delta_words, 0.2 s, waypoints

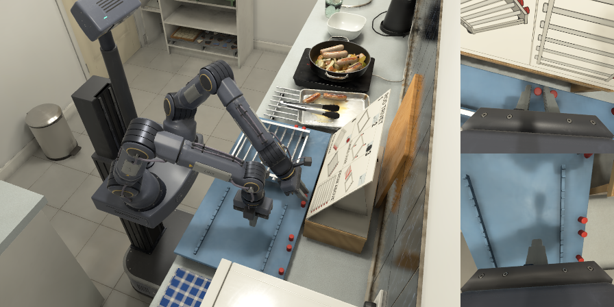R 26 1026 668, 0 100 0, 93 0 -38, 0. L 213 1082 811, 53 84 -12, -21 0 -98, 24. Base. Camera 1164, -3 73 69, 100 5 0

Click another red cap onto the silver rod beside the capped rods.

R right 0 tipaway 0 L down 4 near 1 tipaway 0 B500500500
